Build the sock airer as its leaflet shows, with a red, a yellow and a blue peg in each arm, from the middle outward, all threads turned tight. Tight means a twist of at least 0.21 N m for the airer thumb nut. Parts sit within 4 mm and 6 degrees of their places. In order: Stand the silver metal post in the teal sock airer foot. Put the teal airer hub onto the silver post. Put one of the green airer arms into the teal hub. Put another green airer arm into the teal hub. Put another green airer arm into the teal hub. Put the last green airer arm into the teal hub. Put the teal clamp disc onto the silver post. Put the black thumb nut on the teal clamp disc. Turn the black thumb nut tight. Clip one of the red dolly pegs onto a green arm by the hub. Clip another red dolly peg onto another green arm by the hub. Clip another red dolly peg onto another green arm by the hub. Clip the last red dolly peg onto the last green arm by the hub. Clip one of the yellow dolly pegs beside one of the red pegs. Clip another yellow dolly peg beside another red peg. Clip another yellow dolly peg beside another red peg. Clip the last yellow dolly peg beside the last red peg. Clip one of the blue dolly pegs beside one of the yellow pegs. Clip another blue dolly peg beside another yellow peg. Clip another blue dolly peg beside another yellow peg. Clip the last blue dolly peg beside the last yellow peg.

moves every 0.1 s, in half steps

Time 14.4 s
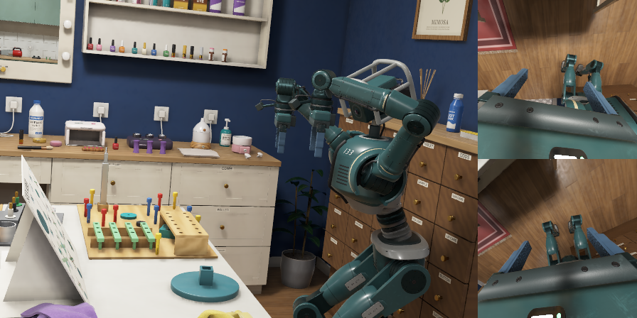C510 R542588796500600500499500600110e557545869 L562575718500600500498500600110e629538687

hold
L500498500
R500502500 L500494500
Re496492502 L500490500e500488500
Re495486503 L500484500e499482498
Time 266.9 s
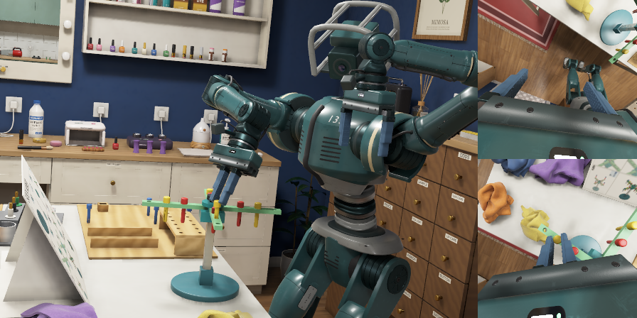C510 R495589594470587460420500560015e489534688 L569550583500600500446500584110e643506595

R500512500
R500512500
R500510500
R500510500
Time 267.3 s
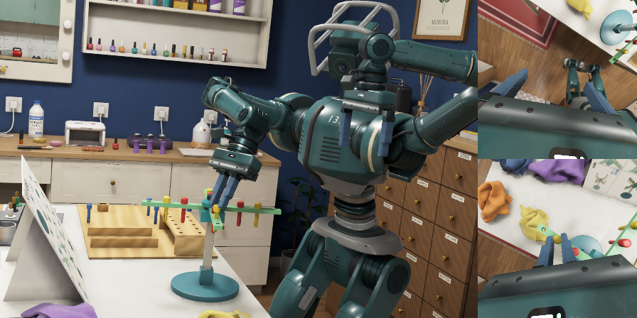C510 R495592594470587460420500560015e489535688 L569550583500600500446500584110e643506595

R500510500
R500510500
R500512500
R500512500
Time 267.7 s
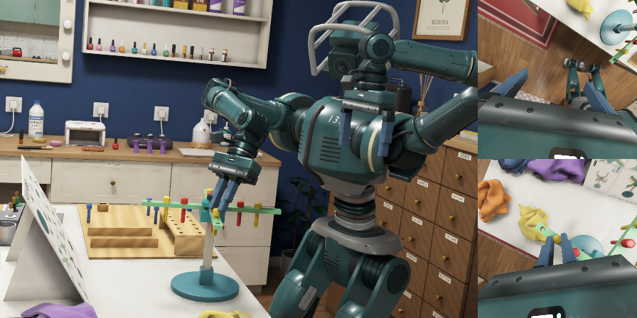C510 R495594594470587460420500560015e489537687 L569550583500600500446500584110e643506595

R500510500
hold
hold
hold
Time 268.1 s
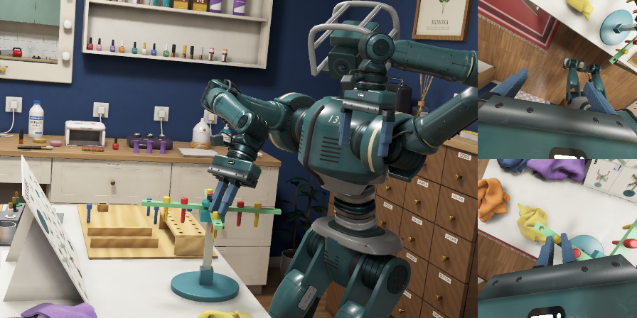C510 R495596594470587460420500560015e489537687 L569550583500600500446500584110e643506595

R500500500500500500513
hold
hold
hold
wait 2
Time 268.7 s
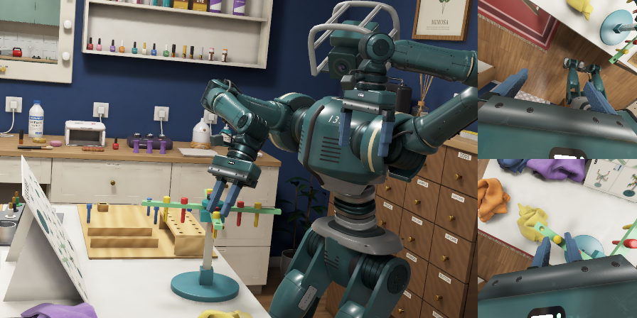C510 R495596594470587460420500560028e489537687 L569550583500600500446500584110e643506595

R500482500
R498464501
R496448509
R493442522501502497500
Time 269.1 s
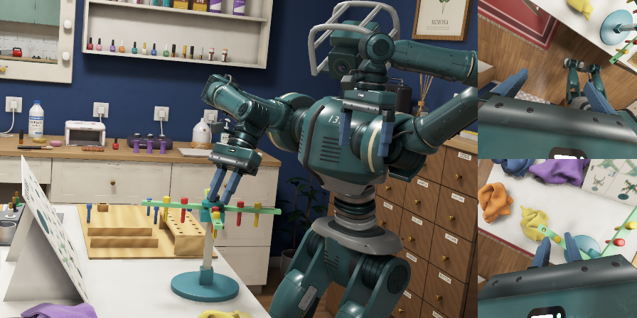C510 R494587596470587460420500561028e488534689 L569551583500600500446500584110e643506595

R487450543502506495500
R479464568502510492500
R470484593503514489500
R464500612504518486500e450486594
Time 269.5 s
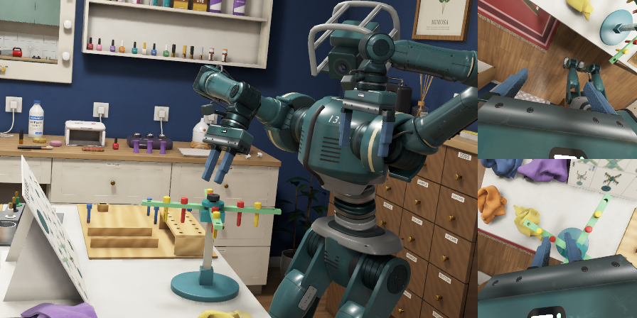C510 R489581612473589464426504567028e481529701 L569551583500600500446500584110e643506595

R461512618505518484500e452496602
R461522618506518486500e459506603
R463528617507518487500
R463530617507520487500
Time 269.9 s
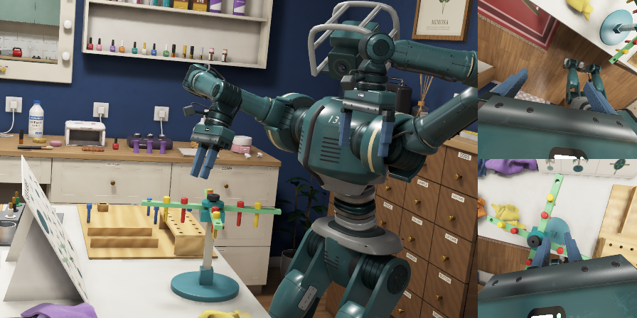C510 R480585638478593471437509577028e472529724 L569550583500600500446500584110e643506595

R464532616506520486500
R463532617507518487500
R463532617507518487500e499522609
R464532616507518487500e508522609
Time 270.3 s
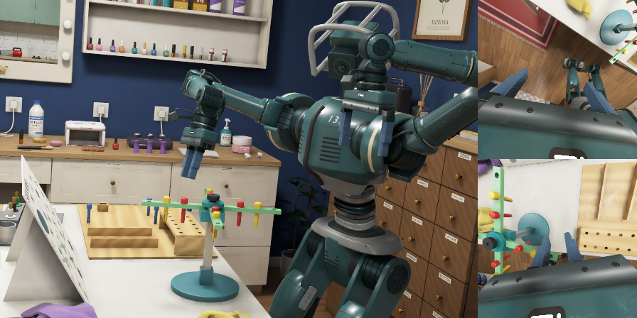C510 R472592664483596477449512585028e469534748 L569550583500600500446500584110e643506595

R463530617508520489500e515526605
R462530615508520489500e523530603
R462530615508518489500e531532597
R464530616509518491500e537532591
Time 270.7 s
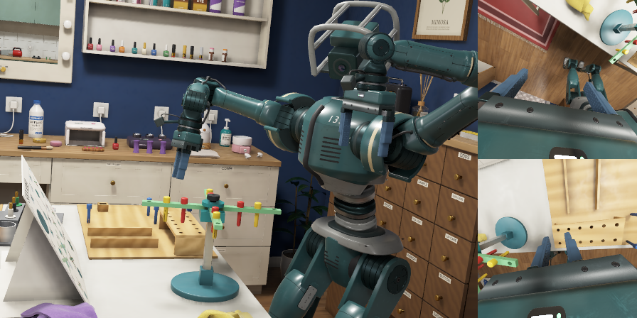C510 R465597686488598483461511592028e474541771 L569551583500600500446500584110e643506595

R463528614509520491500e542528584
R463530614509520491500
R462530615509520491500
R462530615509518491500
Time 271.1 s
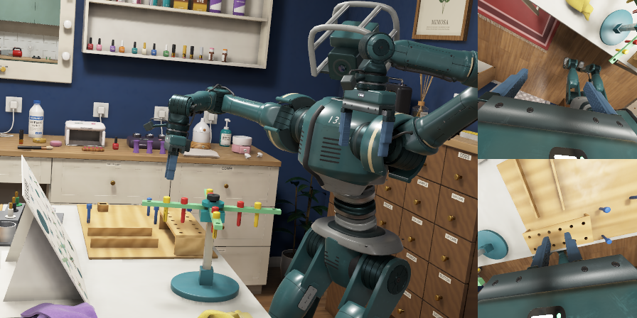C510 R455605715494599491478507597028e484548788 L569550583500600500446500584110e643506595

R462536613510518493500
R465542609508518494500
R468552603508518494500
R470558588509516495500
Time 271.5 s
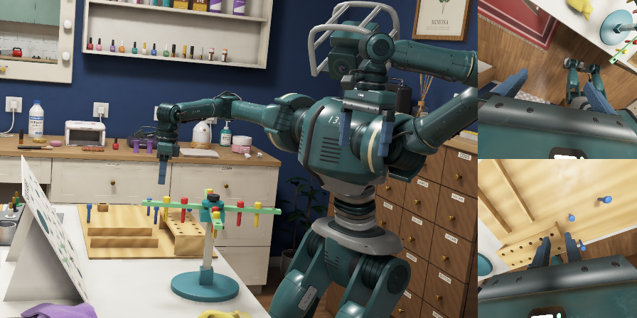C510 R448615738498600498491502600028e494554799 L569550583500600500446500584110e643506595

R479562563507510496500
R487560539504506498500
R494546519
R498532505
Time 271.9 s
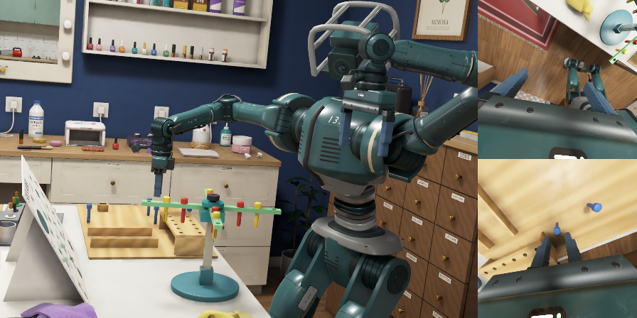C510 R445626746500600500496500600028e496556800 L569550583500600500446500584110e643506595

R500514500
R499504498
R500500500
hold
R500502500
R502512499
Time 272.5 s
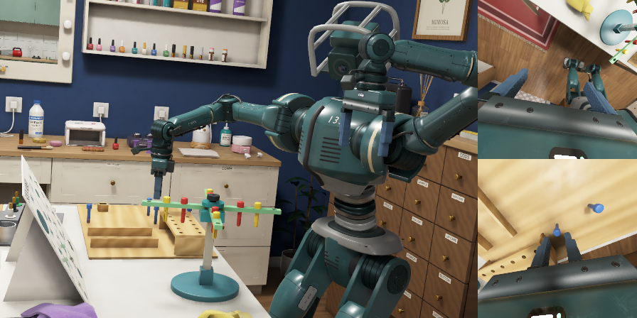C510 R445628746500600500495500600028e496556800 L569550583500600500446500584110e643506595

R502524499
R502532499
R500532500
R499528498
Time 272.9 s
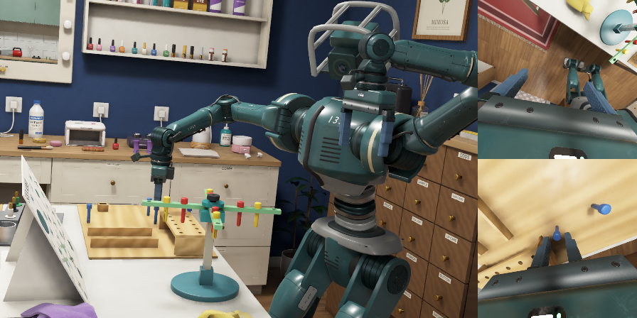C510 R446634746500600500496500600028e494556799 L569550583500600500446500584110e643506595

R499520498
R500510500
hold
hold
